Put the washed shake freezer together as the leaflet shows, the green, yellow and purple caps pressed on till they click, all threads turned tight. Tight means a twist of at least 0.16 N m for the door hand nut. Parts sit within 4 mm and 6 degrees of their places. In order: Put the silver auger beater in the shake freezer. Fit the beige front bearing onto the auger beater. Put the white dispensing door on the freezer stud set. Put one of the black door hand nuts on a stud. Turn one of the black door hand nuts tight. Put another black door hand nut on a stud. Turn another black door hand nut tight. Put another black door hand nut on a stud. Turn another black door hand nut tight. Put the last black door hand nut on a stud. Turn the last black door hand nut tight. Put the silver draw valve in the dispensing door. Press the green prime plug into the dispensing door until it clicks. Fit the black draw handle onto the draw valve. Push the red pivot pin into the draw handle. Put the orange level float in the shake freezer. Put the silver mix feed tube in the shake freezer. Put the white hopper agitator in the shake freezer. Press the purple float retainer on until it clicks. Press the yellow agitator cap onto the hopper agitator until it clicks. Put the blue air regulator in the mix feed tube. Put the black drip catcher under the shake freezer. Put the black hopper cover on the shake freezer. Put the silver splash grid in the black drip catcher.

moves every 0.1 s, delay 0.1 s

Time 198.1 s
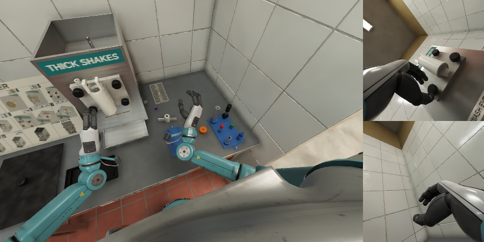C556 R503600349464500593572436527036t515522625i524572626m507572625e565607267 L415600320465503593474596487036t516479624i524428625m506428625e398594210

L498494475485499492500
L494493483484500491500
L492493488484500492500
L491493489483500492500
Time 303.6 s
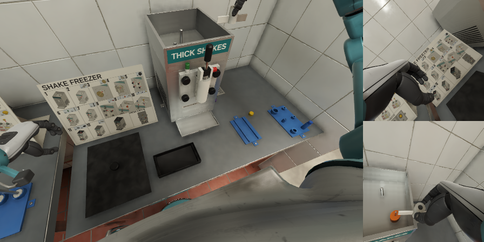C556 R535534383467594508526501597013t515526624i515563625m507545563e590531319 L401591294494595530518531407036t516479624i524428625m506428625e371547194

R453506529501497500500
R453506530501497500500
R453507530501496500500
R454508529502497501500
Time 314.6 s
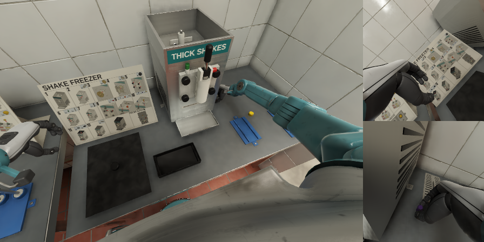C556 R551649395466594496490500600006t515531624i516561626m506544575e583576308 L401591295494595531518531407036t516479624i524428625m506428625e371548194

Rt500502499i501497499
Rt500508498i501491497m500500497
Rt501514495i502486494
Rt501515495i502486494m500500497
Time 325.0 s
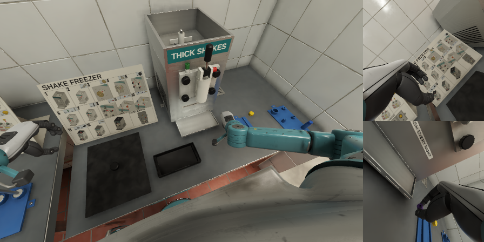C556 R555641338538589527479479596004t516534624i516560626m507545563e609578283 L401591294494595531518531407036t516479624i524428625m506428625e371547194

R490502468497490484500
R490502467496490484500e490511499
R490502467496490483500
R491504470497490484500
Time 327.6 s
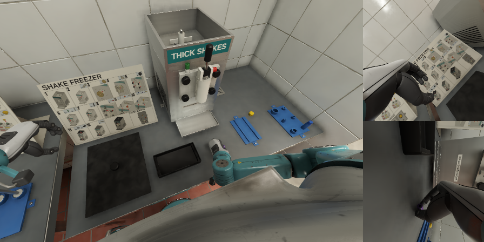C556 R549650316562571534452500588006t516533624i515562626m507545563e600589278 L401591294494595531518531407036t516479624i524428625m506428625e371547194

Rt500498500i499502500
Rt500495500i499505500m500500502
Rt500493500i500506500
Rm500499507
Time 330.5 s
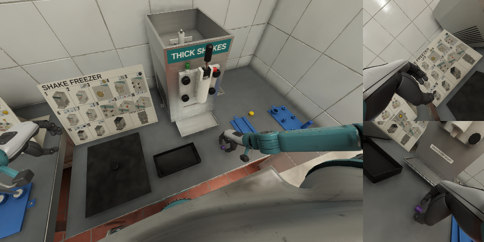C556 R550648317480597489452500588017t516525624i515569626m507544574e623554281 L401591294494595531518531407036t516479624i524428625m506428625e371547194

R502501501492500516500
R502501501492500516500
R503502501491500516500
R503503502491500516500
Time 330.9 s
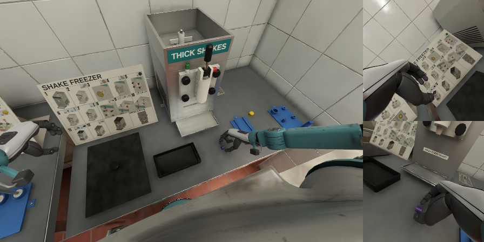C556 R551648317458588477452500588017t516525624i515569626m507544574e623555279 L401591294494595531518531407036t516479624i524428625m506428625e371547194

R503503502491500516500e497518492
R502503501492500516500
R502505500492500516500
R502504501492500515500 L500500500
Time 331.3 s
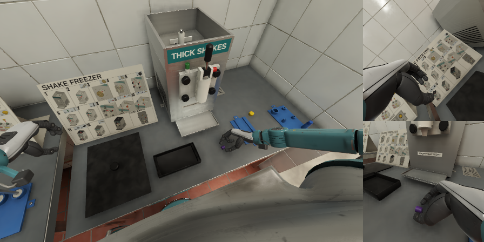C556 R551649317439572467452500588017t516525624i515569626m507544574e621563276 L401591294494595531518531407036t516479624i524428625m506428625e371547194

R501504501493500512500
R500503501496500508500
R500502500498500505500
R500501500499500503500
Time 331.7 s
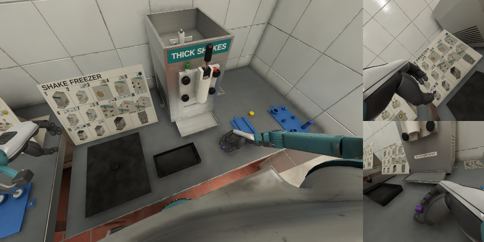C556 R551650317429559461452500588017t516525624i515569626m507544574e618569275 L401591294494595531518531407036t516479624i524428625m506428625e371547194

R500500500499500501500
hold
hold
hold
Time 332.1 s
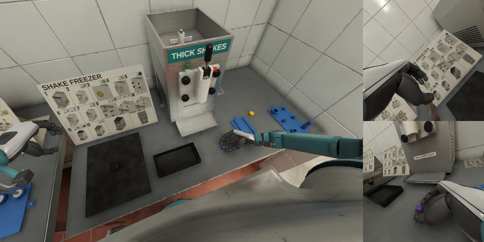C556 R551650317428557460452500588017t516525624i515569626m507544574e618570276 L401591294494595531518531407036t516479624i524428625m506428625e371547194

R500501500t499505500i500494500
R500502500
Ri500494500
Rt499505500i500493500
Ri500493500
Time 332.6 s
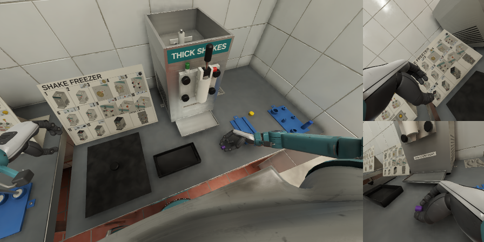C556 R551650317428557460452500588009t516529625i516563626m507544574e618570276 L401591294494595531518531407036t516479624i524428625m506428625e371547194

Rt499504500i500492500
Rt499505500i501492499
Rt500506498i501492497
Rt501513496i503486495m500500497
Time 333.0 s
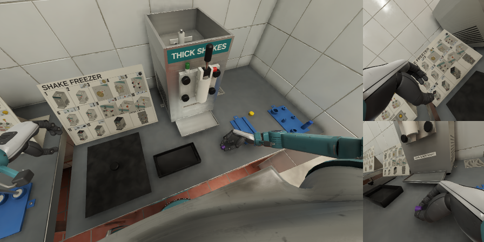C556 R551650317428557460452500588004t516532625i516558627m507544574e618570276 L401591294494595531518531407036t516479624i524428625m506428625e371547194

Rt501518493i503482492
R500496500m500500497
R500489500501500498500t500518494i503481493m500500497
R500482500503500494500t501515495i503484494m500500497
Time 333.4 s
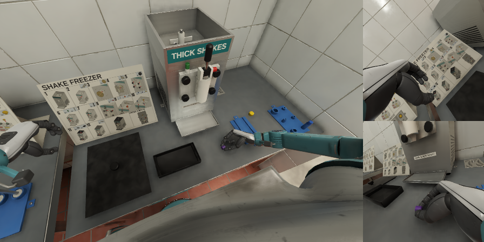C556 R551648317429558461452500588003t516533624i516557626m507544570e619568276 L401591294494595531518531407036t516479624i524428625m506428625e371547194

R499479499505500490500t501510498i502489497m500500497
R498481499507500487500i501490497m500500497
R497485498509500485500t501512497i501488496m500500497
R497488498509500484500t501514496i502486495m500500497
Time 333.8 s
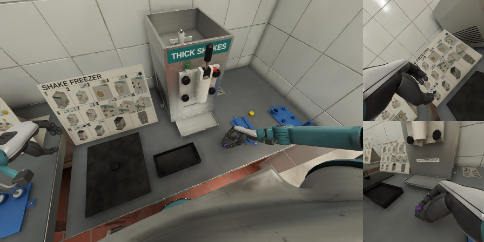C556 R551641317441574468452500588004t515532625i516558626m507544566e624554277 L401591294494595531518531407036t516479624i524428625m506428625e371547194

R497489498509500483500t502515495i503484494m500500497
R497489499509500483500t502517494i503483493
R497489499509500483500t502515495i503485494m500501498
R497489499509499483500t502517495i502483494
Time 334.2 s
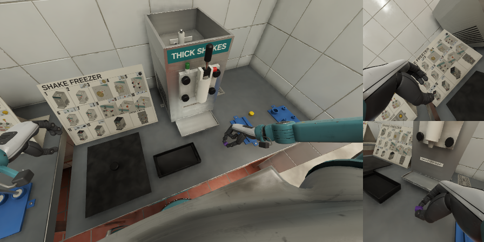C556 R551637317462590479452500588003t515532624i516557626m507544564e625544280 L401591294494595531518531407036t516479624i524428625m506428625e371547194

R497489499509499483500t502518494i503482493
R497490498509500483500
R497491498510500483500
R497490498510500483500t502513496i502486495
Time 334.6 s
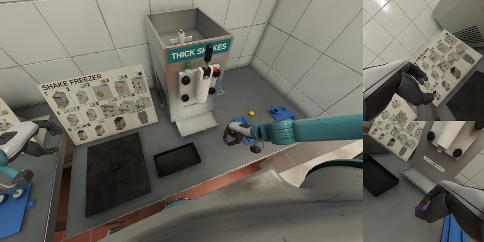C556 R550632317489599494452500588004t515533624i517557626m507545563e625543281 L401591294494595531518531407036t516479624i524428625m506428625e371547194

R497490498509500483500t501508498i500491497
R497491498509500483500t502508498
R497491498509500483500
R497491498509500483500
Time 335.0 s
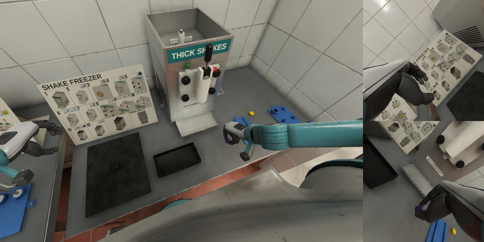C556 R550629316510599506452500588005t516532625i516558626m507545563e624553279 L401591294494595531518531407036t516479624i524428625m506428625e371547194

R497493499509500484500
R499497500505500490500t501511497i502489497
R500499501502501496500t501513496i502487496
Rt500509497i501491497
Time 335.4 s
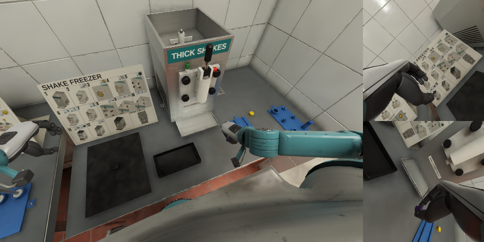C556 R550627316525596514452500588004t516532625i516558626m507545563e621564277 L401591294494595531518531407036t516479624i524428625m506428625e371547194

hold
hold
R499498505500498500500
R499494512499497501500
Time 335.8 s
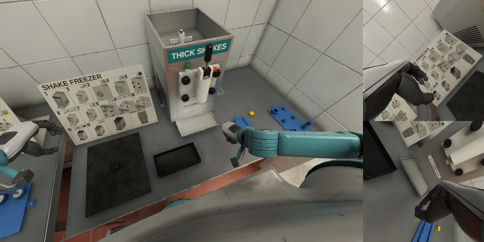C556 R549626317525596514451500587005t516532624i516558626m507545563e621564277 L401591294494595531518531407036t516479624i524428625m506428625e371547194

R499488523498495503500
R498482533498492504500
R498474540498490505500
R498467542499488504500
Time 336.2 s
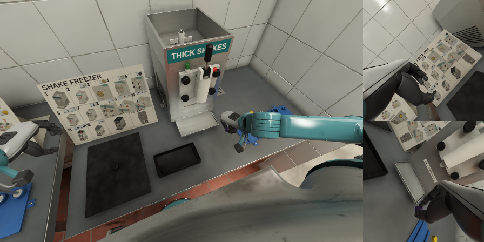C556 R548619330519597514442500582005t516532624i516558626m507545563e622555282 L401591294494595531518531407036t516479624i524428625m506428625e371547194

R497460538501487503500t501510498i502490497
R497454531502487501500t501512497i502488496
R498450523504488499500t501514496i502486495
R499448518505488497500t501515495i502485494
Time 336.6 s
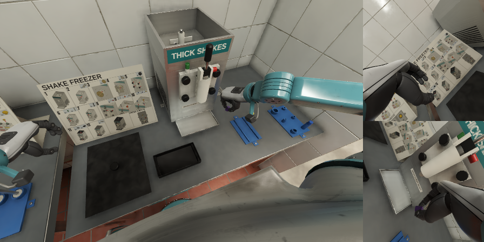C556 R547600344515597520428497569004t516532624i516558626m507545563e623544286 L401591294494595531518531407036t516479624i524428625m506428625e371547194

R499447514505487496500t501513496i502486495
R499446513506488496500t501509497i502491497
R499446513506488496500
R499447513506488496500
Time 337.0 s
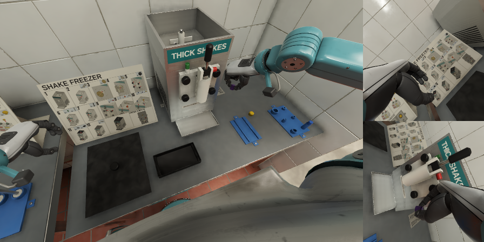C556 R547577350516594531416496555004t516532624i516558626m507545563e622541288 L401591294494595531518531407036t516479624i524428625m506428625e371547194

R499447514506488496500t501510498i501490497
R499446514506488496500t501512497i501488496
R499447513505487495500t502514496i502486495
R498448515506487495500t502515495i503485494
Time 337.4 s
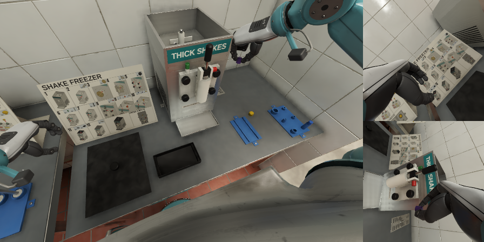C556 R546553356514590541407497538004t516532624i516558626m507545563e615545297 L401591294494595531518531407036t516479624i524428625m506428625e371547194

R492452520506487495500t502517495i503483494
R485459525506486496500t502518494i503482493
R473476531506485496500
R465494536505486496500i503481493
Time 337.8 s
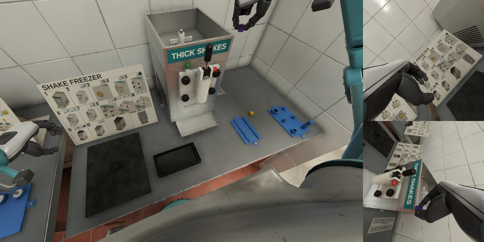C556 R540537367509585551401501517004t516533624i517558626m507545563e600544312 L401591294494595531518531407036t516479624i524428625m506428625e371547194

R462507537504487497500
R464515534504489498500
R473524525504492499500
R483530516503495499500
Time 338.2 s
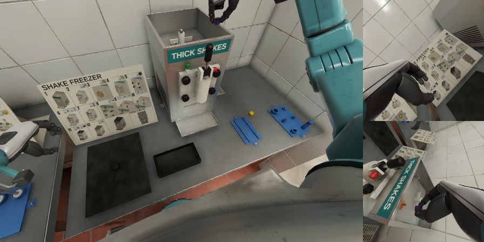C556 R525542381504582556400504500004t516533624i518558626m507545563e586546320 L401591294494595531518531407036t516479624i524428625m506428625e371547194

R493527507501498500500
R498518502t501513496i500486495
R500509500t501508498i500490497
R500503500
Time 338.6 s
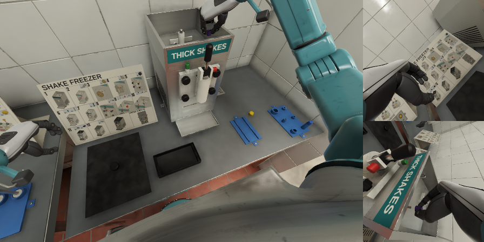C556 R522550383503582557400504499004t516533624i516558626m507545563e586550319 L401591294494595531518531407036t516479624i524428625m506428625e371547194

hold
hold
hold
R500502500500500501500
R501505501500499502500
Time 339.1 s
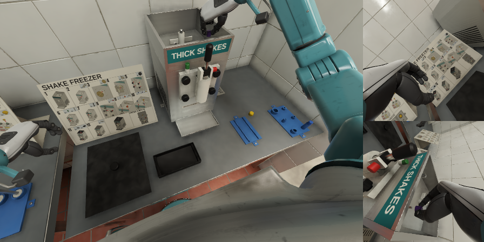C556 R523550383502582557400504499004t517532625i516558627m507545563e586550319 L401591294494595531518531407036t516479624i524428625m506428625e371547194

R501507501500499503500
R501507501500499503500
R500507500
R500506500
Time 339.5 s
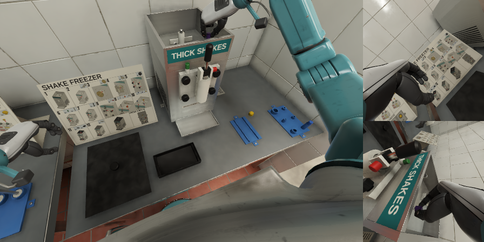C556 R523553383499582557400500497004t517532625i516558627m507545563e588552317 L401591294494595531518531407036t516479624i524428625m506428625e371547194

R500505500
R501504500
hold
R500501501
